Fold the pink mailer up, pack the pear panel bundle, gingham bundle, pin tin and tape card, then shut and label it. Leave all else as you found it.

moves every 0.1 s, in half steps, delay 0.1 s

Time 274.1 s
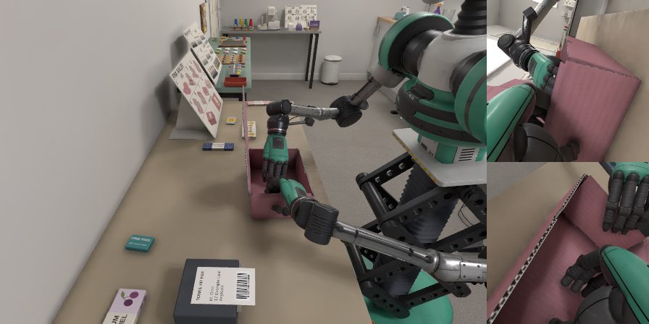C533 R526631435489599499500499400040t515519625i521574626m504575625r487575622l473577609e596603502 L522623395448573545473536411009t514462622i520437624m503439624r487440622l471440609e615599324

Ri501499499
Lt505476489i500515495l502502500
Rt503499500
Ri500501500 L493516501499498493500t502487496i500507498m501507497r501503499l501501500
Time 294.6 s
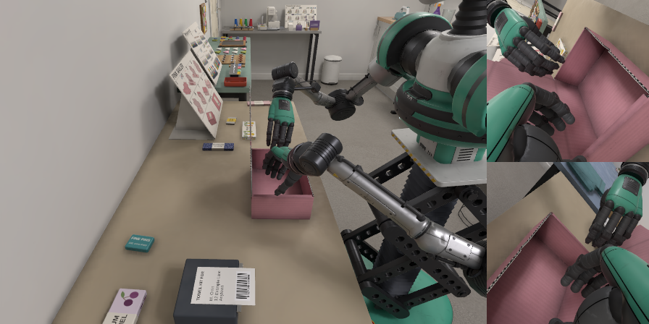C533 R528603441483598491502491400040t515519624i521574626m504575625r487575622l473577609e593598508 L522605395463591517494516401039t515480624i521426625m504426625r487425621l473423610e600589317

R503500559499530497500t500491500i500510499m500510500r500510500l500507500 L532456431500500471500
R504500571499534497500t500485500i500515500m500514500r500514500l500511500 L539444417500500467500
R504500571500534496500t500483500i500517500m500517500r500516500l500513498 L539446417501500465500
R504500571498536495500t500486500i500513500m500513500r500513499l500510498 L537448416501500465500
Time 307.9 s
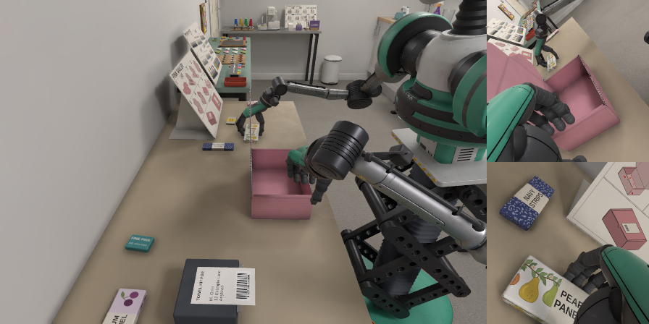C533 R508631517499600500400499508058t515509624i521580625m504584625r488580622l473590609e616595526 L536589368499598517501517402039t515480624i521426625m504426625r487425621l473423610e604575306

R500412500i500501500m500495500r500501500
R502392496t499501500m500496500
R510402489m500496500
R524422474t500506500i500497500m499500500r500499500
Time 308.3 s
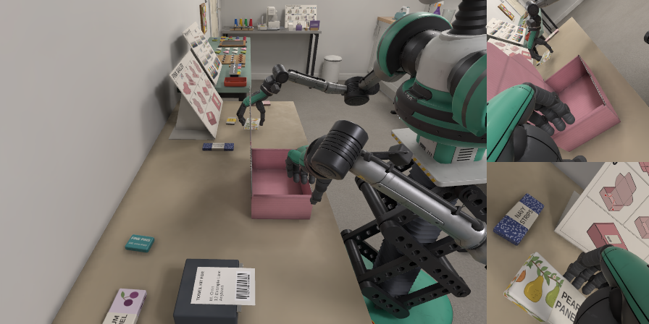C533 R509614517499600500400500508057t515508624i521580625m504578625r488580622l473590609e613591530 L536589368499598517501517402039t515480624i521426625m504426625r487425621l473423610e604575306

R537444458501498498500t501513500i500494500m500499500
R556470442t501519498i500491499m500497499r500498500
R567488428500498500500t501518498i500491499m501495499r500498500
R567496419500496500500i500489499m500493499r500498500
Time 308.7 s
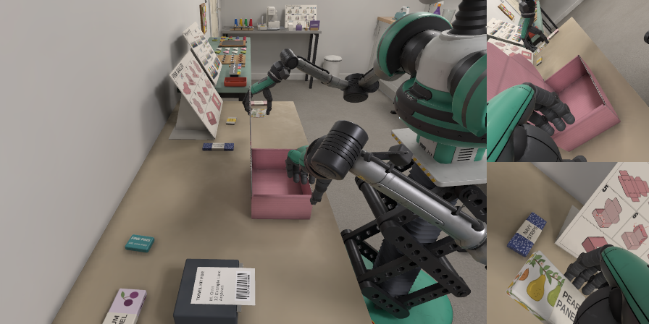C533 R516604508500600500400500507054t516511625i521580626m504579625r488579622l473590609e615590531 L536589368499598517501517402039t515480624i521426625m504426625r487425621l473423610e604575306

R561498414t500517498i499488498m500492498r500497500
R543500408499498497500
R527502400499498497500
R512500395
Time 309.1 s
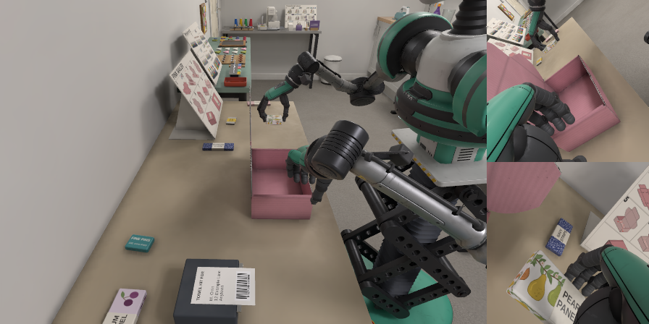C533 R529604490500600500400500505053t516511624i521579625m504579625r488577622l473590609e619593528 L536589368499598517501517402039t515480624i521426625m504426625r487425621l473423610e604575306

R500500392498498499500
R495500389
R495500389500496500500
R495498389
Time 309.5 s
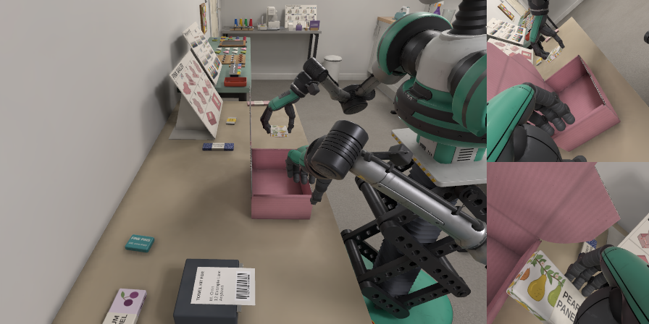C533 R530604467500600500400500504053t516511624i521579625m504578625r487577622l473590609e607598518 L536589368499598517501517402039t515480624i521426625m504426625r487425621l473423610e604575306

R494500391
R494500391
R497500390497498501500
R497498390
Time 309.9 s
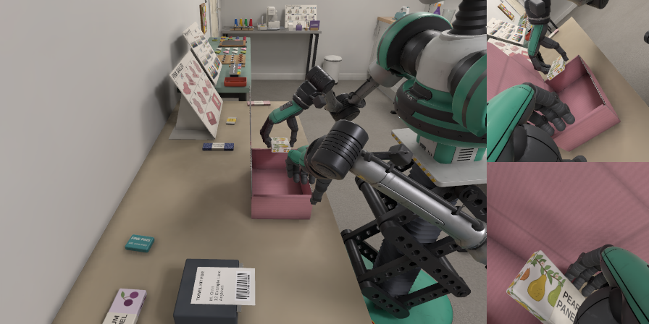C533 R528605443500600500400500503053t516511624i521579625m504578625r487577622l473590609e594602502 L536589368499599517501517401039t515480624i521426625m504426625r487425621l473423610e604575306

R495500398500498500500e455490430
R497498437e467486462
R499500478
hold
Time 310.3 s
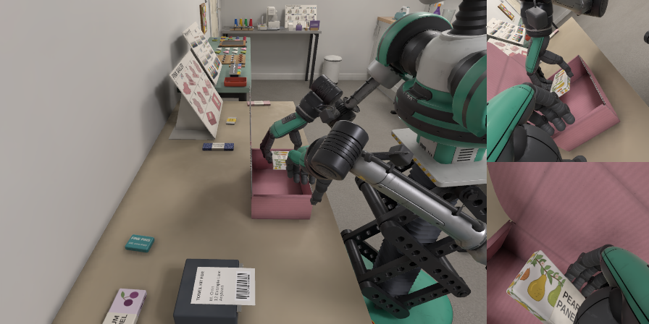C533 R527605423500600500400500502053t516511624i521579625m504578625r487577622l473590609e585600488 L536589368499598517501517402039t515480624i521426625m504426625r487425621l473423610e604575306

hold
hold
hold
R497540501
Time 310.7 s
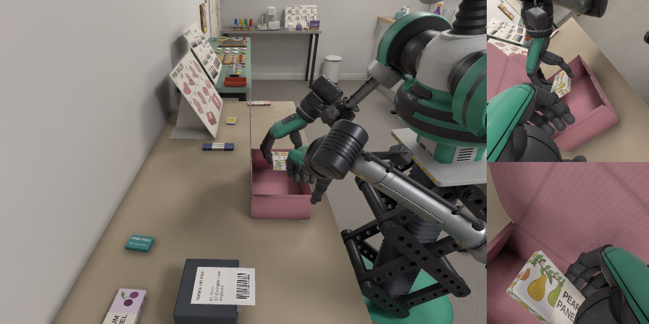C533 R527605423500600500400500502053t516511624i521579625m504578625r487577622l473590609e585600488 L536589368499598517501517402039t515480624i521426625m504426625r487425621l473423610e604575306

R493580501
R493598501
R496592500
R497576501
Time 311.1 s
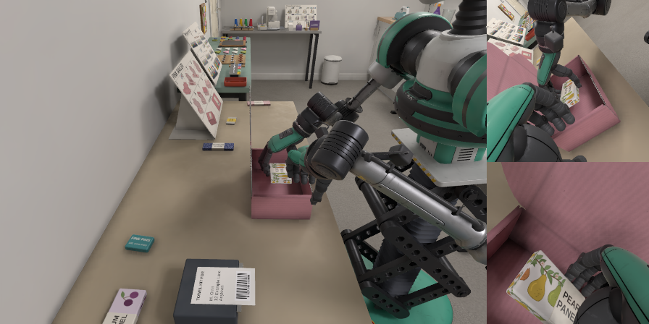C533 R526618423501600500400501502053t516511624i521579625m504578625r487577622l473590609e590603491 L536589368499598517501517402039t515480624i521426625m504426625r487425621l473423610e604575306

R500554500
R500528500e505502509
R500510500
R499502502
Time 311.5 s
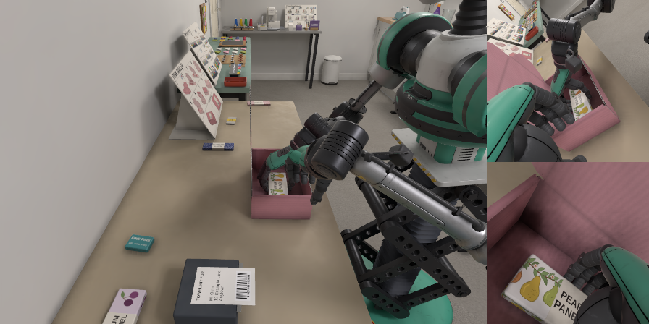C533 R525630423500600500400500502053t516510624i520578625m504578624r487577622l473590609e594605493 L536589368499598517501517402039t515480624i521426625m504426625r487425621l473423610e604575306

hold
Rt499514499i500493500m501496500
Rt500505500i500497500m500499500r500499500
Rt500499500i500501500m500501500r500501500
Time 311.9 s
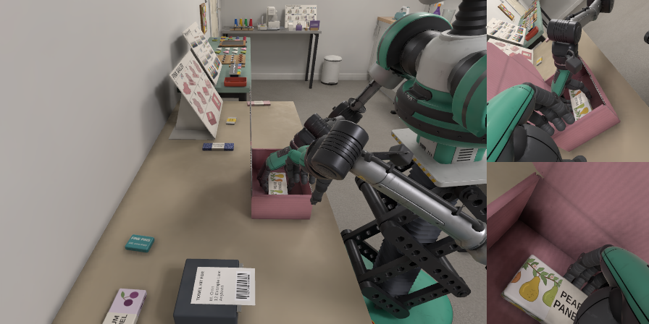C533 R525631423500600500400500502053t516510624i520579625m504578625r487577622l473590609e594605493 L536589368499598517501517402039t515480624i521426625m504426625r487425621l473423610e604575306

Rt500499500r500502500l500501499
Rt500499500i500502500m500502500r500502500l500502499
Rt500498500i500502500m500502500r500503500l500503499
Rt500495500i500507500m500507500r500507500l499507498
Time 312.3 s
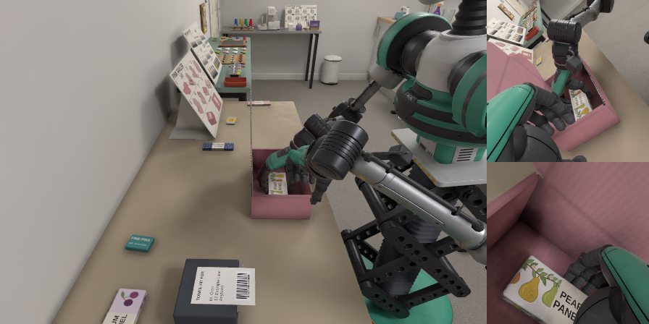C533 R525631423500600500400500502057t516508624i520580625m504580625r487579622l473589609e594605493 L536589368499598517501517402039t515480624i521426625m504426625r487425621l473423610e604575306

Rt500494500i500508500m500509500r500510500l499507497
Rt500498500
Rl500502499
Rm500501501l500501500
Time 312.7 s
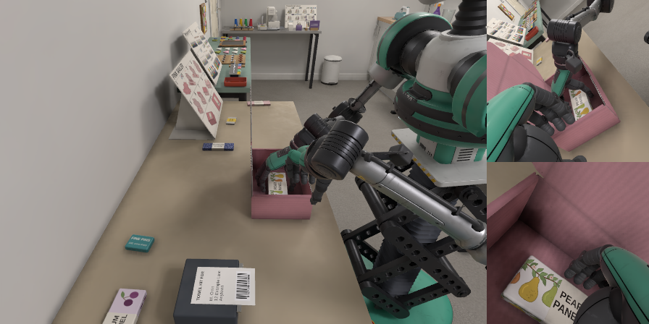C533 R525631423500600500400500502070t516503624i520588625m504589625r487589622l473593608e594605493 L536589368499598517501517402039t515480624i521426625m504426625r487425621l473423610e604575306

Rl499500500
Ri501501500l499499501
Rl500498501
R500494500500498500500
R500468500499484502500
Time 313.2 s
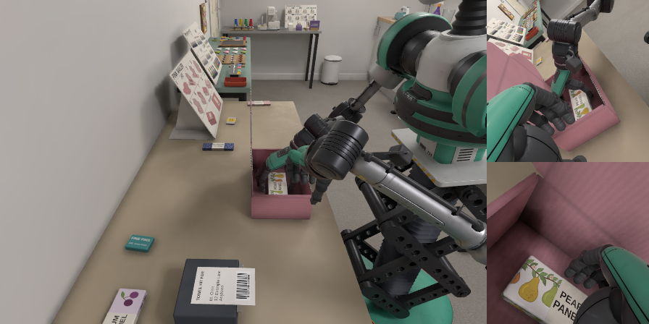C533 R525631423500600500400500502070t516504624i521589625m504589626r487589622l472592608e594605493 L536589368499598517501517402039t515480624i521426625m504426625r487425621l473423610e604575306

R500438500496470503500
R501422503496464505500
R501424503496464503500
R501428507496464503500
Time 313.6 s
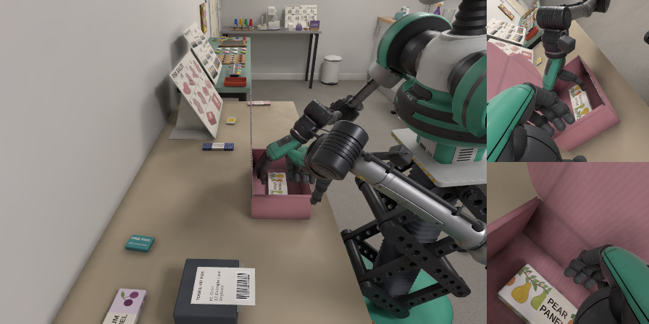C533 R525618423498600498402497480070t516504624i521589625m504589626r487589622l473591609e590601498 L536589368499598517501517402039t515480624i521426625m504426625r487425621l473423610e604575306

R504434515496462503500
R506444529496462503500
R508454539496464503500
R509464551496464503500
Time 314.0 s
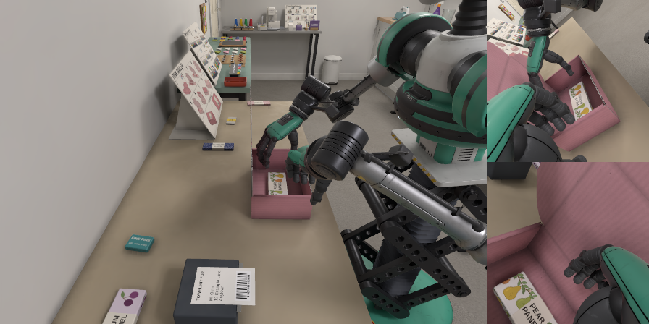C533 R526606426497600495410495457070t516504624i521589625m504589626r487589622l473591609e589598504 L536589368499598517501517402039t515480624i521426625m504426625r487425621l473423610e604575306

R511474561495464502500
R514480569495462502500
R516484574496462503500
R515484576496464503500
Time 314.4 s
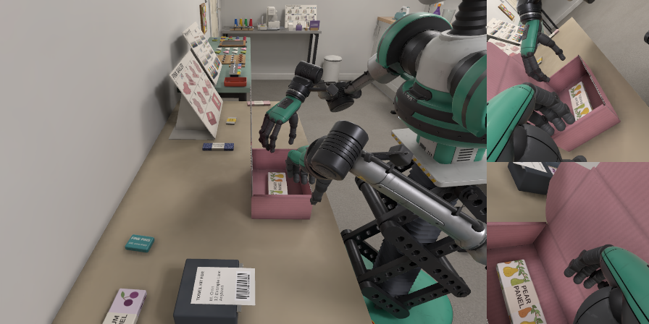C533 R529599439496600492425491434070t516504624i521589625m504589626r487589622l473591609e594593518 L536589368499598517501517402039t515480624i521426625m504426625r487425621l473423610e604575306

R515484576496464503500
R515484576497464501500
R513484575497464501500
R513486575497464501500
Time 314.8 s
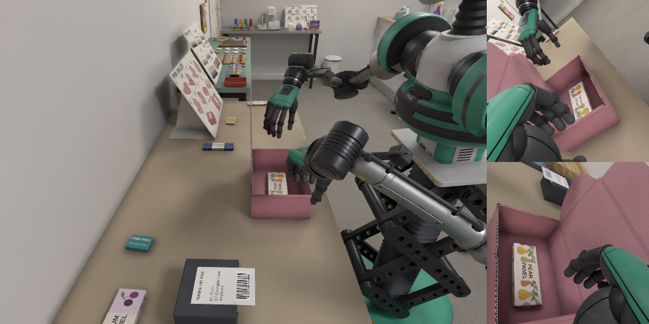C533 R532596454496599488446488417070t516504624i521589625m504589626r487589622l473591609e603586531 L536589368499598517501517402039t515480624i521426625m504426625r487425621l473423610e604575306

R515486576496464503500
R515484576496464503500
R515484576497462501500
R515486576497462501500
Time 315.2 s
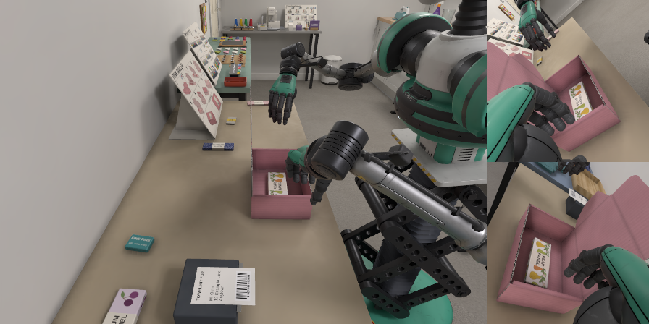C533 R536592470496599485471484406070t516504624i521589625m504589626r487589622l473591609e609580538 L536589368499598517501517402039t515480624i521426625m504426625r487425621l473423610e604575306

R513488570497466501500
R508494544498478499500
R503498517
hold
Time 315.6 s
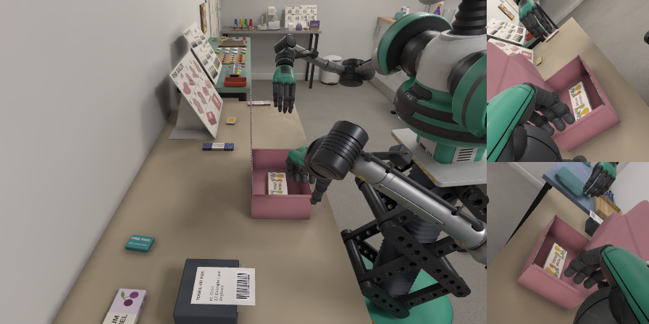C533 R538589483498598482494481402070t516504624i521589625m504589626r487589622l473591609e610577540 L536589368499598517501517402039t515480624i521426625m504426625r487425621l473423610e604575306

R500502500
hold
hold
hold
R502502501
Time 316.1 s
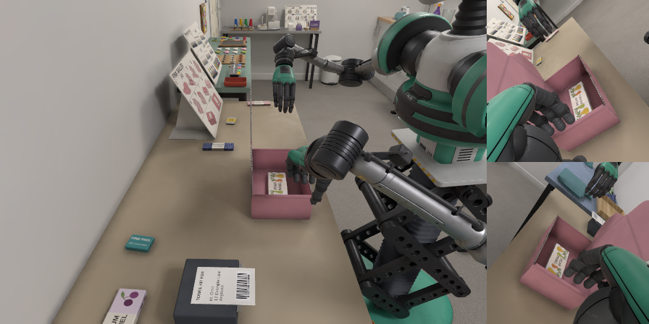C533 R538589484499598482494482402070t516504624i521589625m504589626r487589622l473591609e610577540 L536589368499598517501517402039t515480624i521426625m504426625r487425621l473423610e604575306

hold
hold
hold
B500498501
B499493502
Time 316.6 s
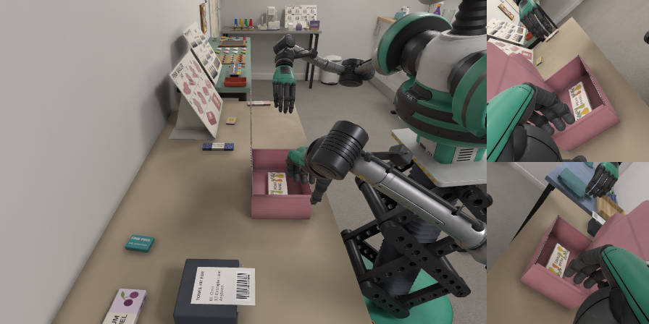C533 R539589484499598482494482402070t516504624i521589625m504589626r487589622l473591609e610577540 L536589368499598517501517402039t515480624i521426625m504426625r487425621l473423610e604575306

B498485504
R500500504500500500500 B498477507
B497469509
B496463511
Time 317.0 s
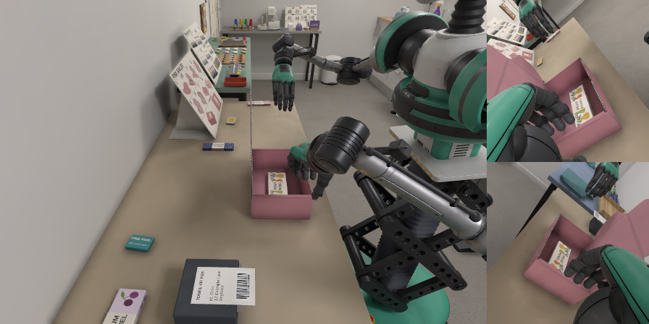C533 R538589489499598483496483402070t516504624i521589625m504589626r487589622l473591609e609577545 L538589373499598518502518402039t515480624i521426625m504426625r487425621l473423610e606575311

B496457513
B496452515
B495447516
B495444516
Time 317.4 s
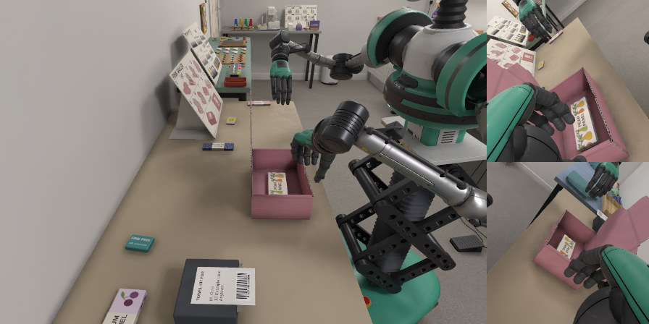C533 R538589504500598483500483402070t516504624i521589625m504589626r487589622l473591609e607577562 L542589389498598518506518402039t515480624i521426625m504426625r487425621l473423610e613575328

B495442517
B495442517
B494442517
B495444517
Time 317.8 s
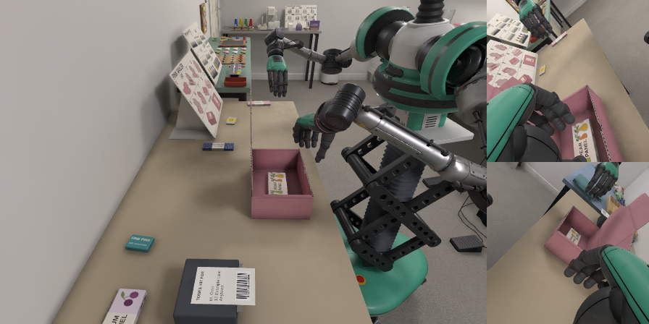C533 R537589525501598482505482402070t516504624i521589625m504589626r487589622l473591609e602577585 L546589409498598517511517402039t515480624i521426625m504426625r487425621l473423610e620575352

B495446516
B495450514
B496455513
B497462512
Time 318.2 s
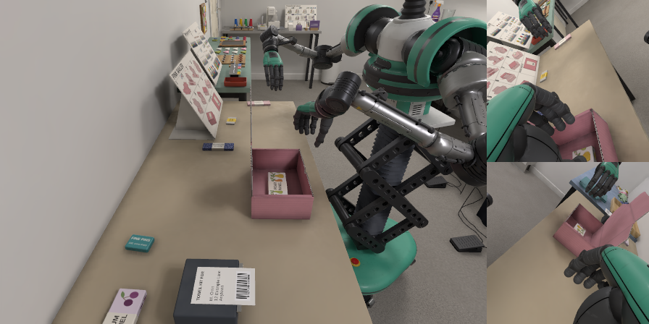C533 R534589543502598482509482402070t516504624i521589625m504589626r487589622l473591609e597577606 L549589428497599517516517403039t515480624i521426625m504426625r487425621l473423610e626575374

B497468510
B497475507
B498483505
B499492502
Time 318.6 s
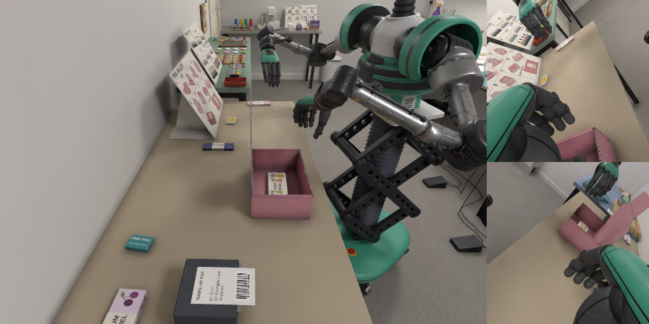C533 R533589552502598482512482402070t516504624i521589625m504589626r487589622l473591609e593577619 L551589438496599517518517403039t515480624i521426625m504426625r487425621l473423610e629575388

hold
hold
hold
hold
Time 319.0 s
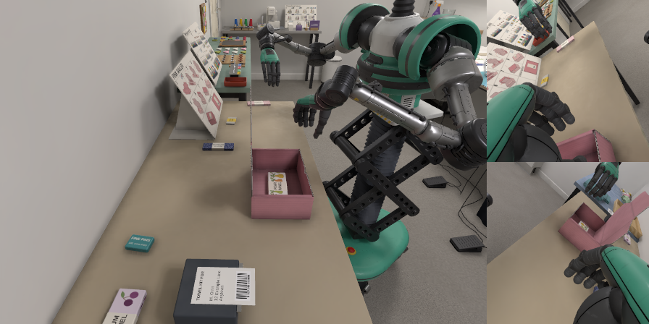C533 R533589553502598483512482402070t516504624i521589625m504589626r487589622l473591609e593577621 L551589438496598517518517403039t515480624i521426625m504426625r487425621l473423610e629575390

R500502509l500499500
R492512540504502500500t500503500i500499500m500499500r500498500l500498501
R484522572508504502500t500512500i499494500m500497499
R480526590508504502500t500503500i500498500m500499500
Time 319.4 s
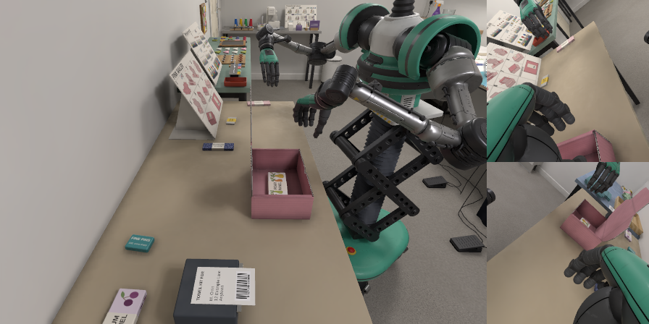C533 R531591559502599484511484402068t516506624i521589625m504589626r488589622l473590609e594576622 L551589439496598517518517403039t515480624i521426625m504426625r487425621l473423610e629575390

R480528594511502501500t500512500i500493500m500495500
R479528592511502501500t499495500i500501500m501500500
R479528592511504501500
R481528593511504501500m500502500
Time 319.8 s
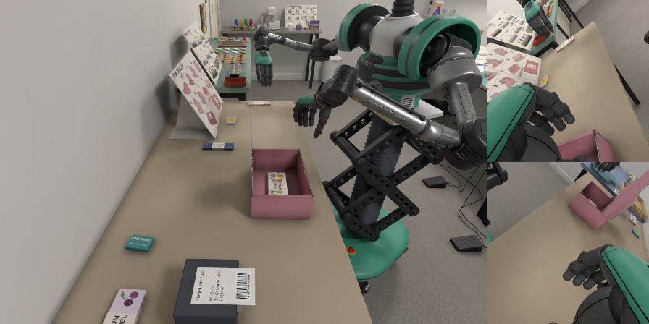C533 R527597579501600491509491401058t515512625i521584626m504586625r488588622l473589609e598573625 L551589439496598517518517403039t515480624i521426625m504426625r487425621l473423610e629575390

R482528591510504502500
R481532586511502501500
R482540576511502501500
R488560549
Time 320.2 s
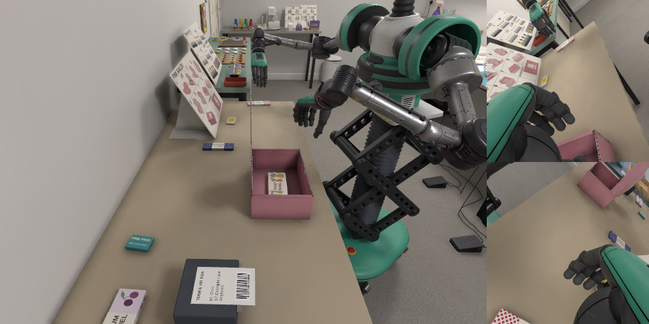C533 R523604598501600497506497400065t515507625i521586625m504587625r488588622l473589609e599570627 L551589439496598517518517403039t515480624i521426625m504426625r487425621l473423610e629575390

R496574522
R499552506
R500518500502500501500
hold
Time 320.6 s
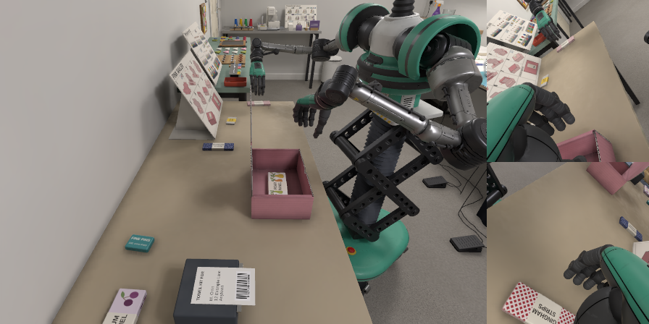C533 R522616603500600499506499400065t515507625i521586625m504587625r488588622l473589609e599573626 L551589439496598517518517403039t515480624i521426625m504426625r487425621l473423610e629575390

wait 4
R500498500
hold
R500498500
hold
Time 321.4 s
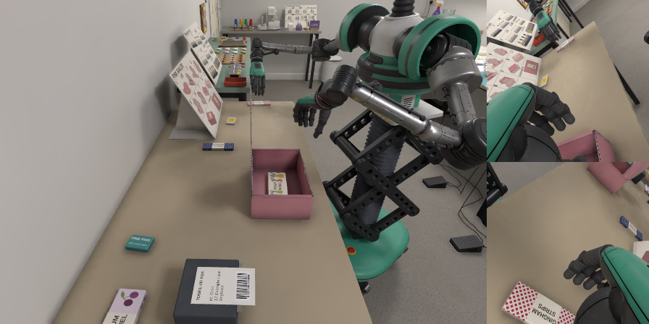C533 R522616603500600500506500400065t515507625i521586625m504587625r488588622l473589609e599573626 L551589439496598517518517403039t515480624i521426625m504426625r487425621l473423610e629575390

hold
R501532498500498500500
R501562498
R502570501500498500500
R502558501
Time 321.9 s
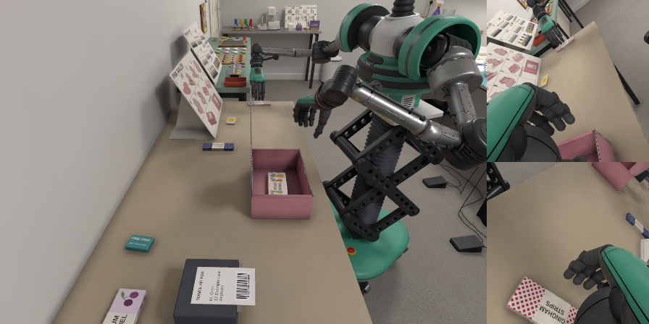C533 R522624603500600500507499400065t515507625i521586625m504587625r488588622l473589609e599575624 L551589439496598517518517403039t515480624i521426625m504426625r487425621l473423610e629575390

R500542500
R501526498
R500512500
hold
